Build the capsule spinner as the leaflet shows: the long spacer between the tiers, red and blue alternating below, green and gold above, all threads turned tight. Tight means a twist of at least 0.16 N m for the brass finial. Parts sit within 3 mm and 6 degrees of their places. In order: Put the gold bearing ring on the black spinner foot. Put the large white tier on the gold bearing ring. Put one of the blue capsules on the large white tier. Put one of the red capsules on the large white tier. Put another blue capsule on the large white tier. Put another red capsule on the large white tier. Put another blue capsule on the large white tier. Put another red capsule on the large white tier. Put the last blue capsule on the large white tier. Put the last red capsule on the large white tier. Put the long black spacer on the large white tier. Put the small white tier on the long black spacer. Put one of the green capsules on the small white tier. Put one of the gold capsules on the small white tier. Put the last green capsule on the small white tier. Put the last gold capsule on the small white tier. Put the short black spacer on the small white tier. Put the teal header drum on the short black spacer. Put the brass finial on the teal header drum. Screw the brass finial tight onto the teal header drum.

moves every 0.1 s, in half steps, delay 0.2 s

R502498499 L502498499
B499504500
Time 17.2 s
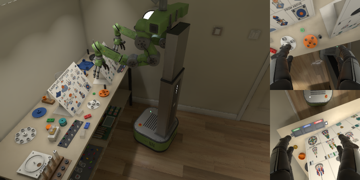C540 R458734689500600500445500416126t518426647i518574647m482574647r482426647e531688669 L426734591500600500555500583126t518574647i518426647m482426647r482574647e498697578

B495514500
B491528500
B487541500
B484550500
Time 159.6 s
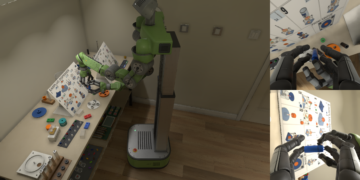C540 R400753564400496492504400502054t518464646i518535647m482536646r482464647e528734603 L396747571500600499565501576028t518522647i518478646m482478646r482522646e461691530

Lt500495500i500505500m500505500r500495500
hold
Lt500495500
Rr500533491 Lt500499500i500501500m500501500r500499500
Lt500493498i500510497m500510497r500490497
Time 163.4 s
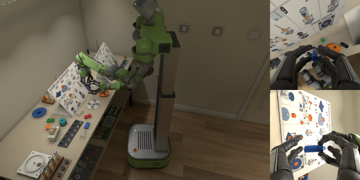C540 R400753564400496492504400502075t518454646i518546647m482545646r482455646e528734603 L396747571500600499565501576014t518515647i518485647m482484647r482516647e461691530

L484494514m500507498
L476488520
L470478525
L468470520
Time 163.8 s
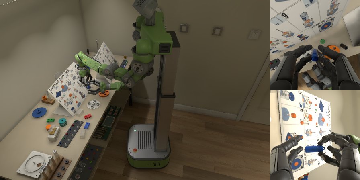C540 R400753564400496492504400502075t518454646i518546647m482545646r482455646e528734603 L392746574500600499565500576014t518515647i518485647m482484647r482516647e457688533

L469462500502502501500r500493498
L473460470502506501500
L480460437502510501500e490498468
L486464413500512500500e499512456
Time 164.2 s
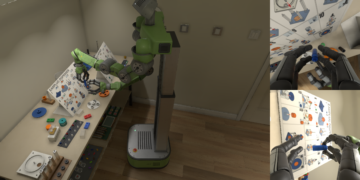C540 R400753564400496492504400503075t518454646i518546647m482545646r482455646e528734604 L385740575501600500567500575014t518515647i518485647m482484647r482516647e452681535

L498476400500510500500
R500496500 L511486397500508500500m500507497
R494486507497502495500 L523496394500506500500m500508497
R483472516496504491500 L529500394498504499500
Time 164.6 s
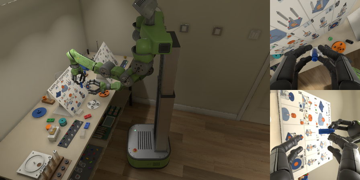C540 R400753564400496492504400502075t518454646i518546647m482545646r482455646e528734603 L384734556500600500572500570014t518515647i518485647m482484647r482516647e454685524

R469452529494508484500 L532502397499504498500
R458436538492510477500e492482492 L532502399499504498500r500492498e532526451
R452426547486510474500e491490489 L530502396499504498500e532526453
R446426554485510471500t500503500i500498500m500497500r500503500 L529502394499504498500r500492497
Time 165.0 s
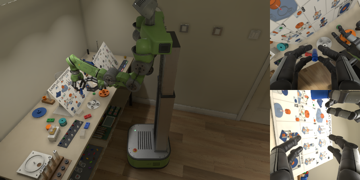C540 R394745570400506497494400507075t518454646i518546647m482545646r482455646e527731602 L390735535499600500574500567014t518515647i518485647m482484646r482516647e462690513

R444426561481510470500t500508500i500492500m500492500r500508500 L529502392499504498500
R447432566479510469500t500512500i500488500m500488500r500513500e466478487 L531502394499504498500e535502456
R448436571479510469500t500512500i500488500m500488500r500512500e463492490 L533502395498504499500e536494458
R446434570479510469500t500511500i500488500m500489500r500511500 L533502395498504499500r500492497
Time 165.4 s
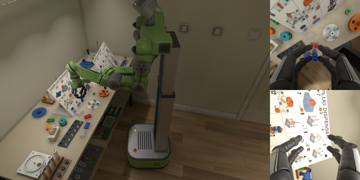C540 R383731583403525502476405520063t518461646i518540647m482539646r482461646e518726597 L396735513500600501576500565014t518515647i518485647m482484647r482516647e469694503

R443434572479510469500t500506499i500490498m500491499r500509499 L531502394500504500500
R445436572479510471500t500501500i500499500m500499500r500501500 L531504394499504498500
R460438572478510473500t500502500i500497500m500497500r500502500 L530502396499504498500
R480442573480510476500t500512497i500484496m500484496r500515496 L532502397498504499500m500508498
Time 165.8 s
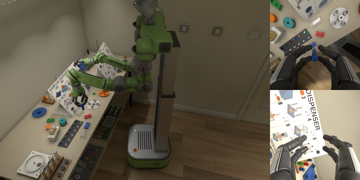C540 R371718598410544503459416536041t518471646i518528646m482529646r482472646e498720596 L402735491500600501578500563014t518515647i518485647m482484647r482516647e476694495

R514450576481508480500t500501500i500499500m500499500r500501500 L532500397498504499500
R547458577479504486500t500499501i500502501r500498501 L532500397498504499500e505512466
R568464577478504490500t500494502i500508502e505490518 L532498397500504500500r500492497e501512465
R573466576479504492500 L532498397500506500500m500509497e500508463
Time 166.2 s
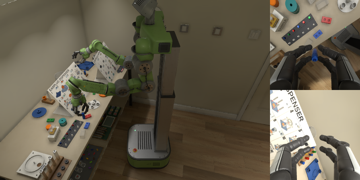C540 R372708613418557499451429550034t518474646i518524646m482524646r482476645e489712601 L408736470500600500580500560014t518515647i518485647m482484647r482516647e479696488

R573468576479502492500e510492515 L530494396498506499500e500498463
R570468577477502492500e505496518 L530490396498506499500e498490462
R570470577478502490500e498498522 L532490399498506499500e498486460
R572470578478502490500 L532488399498506499500
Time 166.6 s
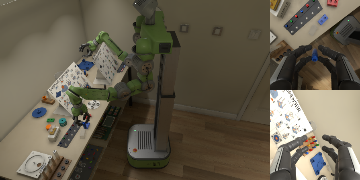C540 R387701628420560492449440561040t518472647i518528646m482528646r482472647e492710607 L414735448500600501582499557014t518515647i518485647m482484647r482515647e480696480

R573476576480502490500 L532486399498506499500r500491497
R571486573480502490500 L532484399498506501500
R570512564479502492500 L532486399498508501500m500509496
R570540556481500495500 L532486399498508499500
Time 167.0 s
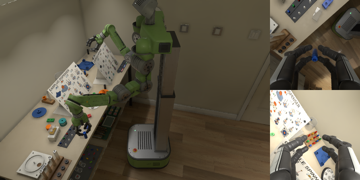C540 R401696644424563484446452569040t518472647i518528646m482528646r482472647e494705615 L420733427500600501585499553014t518515647i518485647m482484647r482515647e479693471

R569562552483500495500 L532486399498506499500
R567570549483500495500 L532484399498506499500m500509497
R568572547483500495500 L532486399498506501500
R568572547483498495500 L532484399498506501500
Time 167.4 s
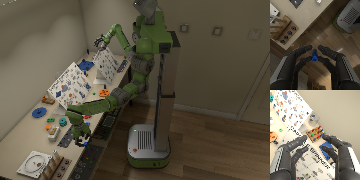C540 R415706655426562476445464575040t518472647i518528646m482528646r482472647e500707616 L427730406501600501587499549014t518515647i518485647m482484646r482515647e477689459

R568570547483498495500 L532486399498506501500m500510497
R567572549483500495500 L529484400498508501500
R568572547485500496500 L529486400498508501500
R568572546485498496500 L530486405498506501500
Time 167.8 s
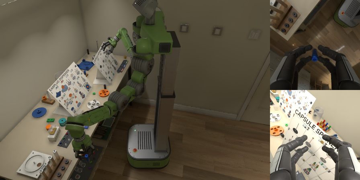C540 R429721664428561467443475578040t518472647i518528646m482528646r482472647e504708619 L433728384501600502590499544014t518515647i518485647m482484647r482516647e476684444

R569572542486498496500 L525488424498504501500
R569574537486500496500 L516490448496504501500
R570578533486500496500 L507492473m500510496
R570578533489500495500
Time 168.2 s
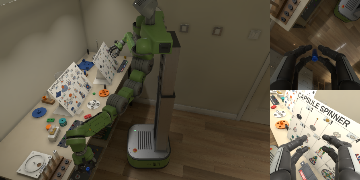C540 R443736672429558460442484580040t518472647i518528646m482528646r482472647e507709624 L438726368500600502591499541014t518515647i518485647m482484647r482516647e476676433

R570578532489500495500e513498535 Le498490501
R570578532488498497500e516498542
R569576529488498497500 L501498502500500500500
R567574529491500495500
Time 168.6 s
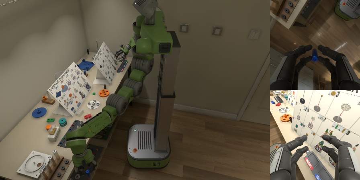C540 R457753679431555454441493580040t518472647i518528646m482528646r482472647e510709632 L438726366500600500591500541014t518515647i518485647m482485647r482516647e476675432

R554558523493500496500
R539542517495500496500
R520520510
Lr500490497
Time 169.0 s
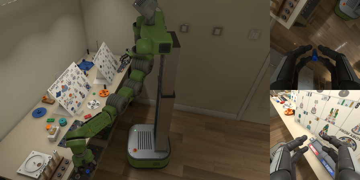C540 R468765683432553450440499580040t518472647i518528646m482528646r482472647e513710641 L438725367500600501591499541014t518515647i518485647m482485647r482516647e476675432

R502500501
R501500498500500500500
R502500501
Lr500490496
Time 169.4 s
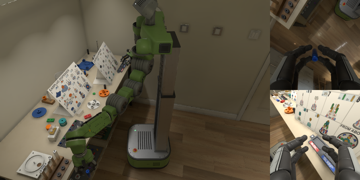C540 R469766683432554450440500580040t518472647i518528646m482528646r482472647e513710641 L438726367500600501591499541014t518515647i518485647m482485646r482516647e476675432

hold
hold
L501498502r500490496
R501502502 L501498504
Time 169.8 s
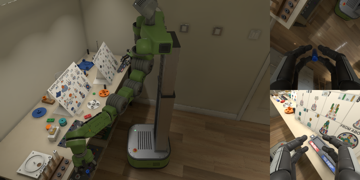C540 R469766684432554450440500580040t518472647i518528646m482528646r482472647e514710641 L438726367500600500591499541014t518515647i518485647m482485646r482516647e476675432

R501502502
hold
hold
E495499
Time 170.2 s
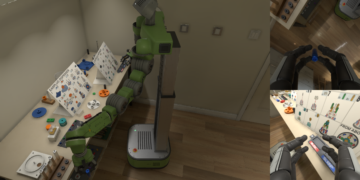C540 R469766684432554450440500580040t518472647i518528646m482528646r482472647e513711642 L438726367500600500591499541014t518515647i518485647m482485647r482516647e476676433

E480494
E454487
Lm500510497 E423478
E393470
E367462
